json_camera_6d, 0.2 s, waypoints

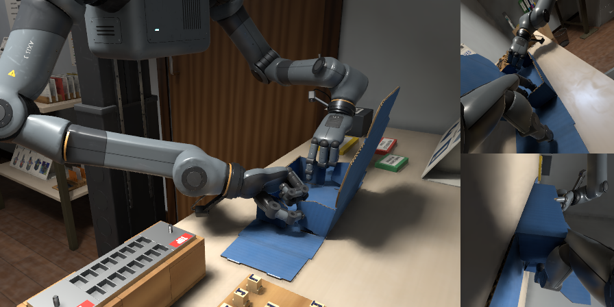R 138 116 682, 74 63 -25, 62 -48 62, 0, tips 11 36 108, 24 48 107, 6 45 63, -14 43 56. L 218 38 889, -2 94 35, 50 -29 81, 56, tips 17 3 124, 28 -95 125, 6 -44 75, -13 -40 66. Base. Camera 376, -1 -94 -34
{"right": {"position": [0.138, 0.116, 0.682], "rotation": [-0.270, 0.613, 0.743, 0.622, -0.478, 0.620], "gripper": 0.000, "thumb": [0.011, 0.036, 0.108], "index": [0.024, 0.048, 0.107], "middle": [0.006, 0.045, 0.063], "ring": [-0.014, 0.043, 0.056]}, "left": {"position": [0.218, 0.038, 0.889], "rotation": [-0.863, -0.191, 0.467, 0.504, -0.290, 0.814], "gripper": 0.056, "thumb": [0.017, 0.003, 0.124], "index": [0.028, -0.095, 0.125], "middle": [0.006, -0.044, 0.075], "ring": [-0.013, -0.040, 0.066]}, "base": [0.000, 0.000, 0.000]}

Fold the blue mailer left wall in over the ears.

{"right": {"position": [0.137, 0.127, 0.684], "rotation": [-0.255, 0.629, 0.734, 0.622, -0.474, 0.623], "gripper": 0.000, "thumb": [0.020, 0.054, 0.097], "index": [0.023, 0.033, 0.097], "middle": [0.006, 0.045, 0.063], "ring": [-0.013, 0.042, 0.056]}, "left": {"position": [0.218, 0.019, 0.882], "rotation": [-0.862, -0.209, 0.462, 0.506, -0.306, 0.806], "gripper": 0.051, "thumb": [0.017, -0.002, 0.123], "index": [0.028, -0.090, 0.123], "middle": [0.006, -0.044, 0.076], "ring": [-0.013, -0.040, 0.066]}, "base": [0.000, 0.000, 0.000]}
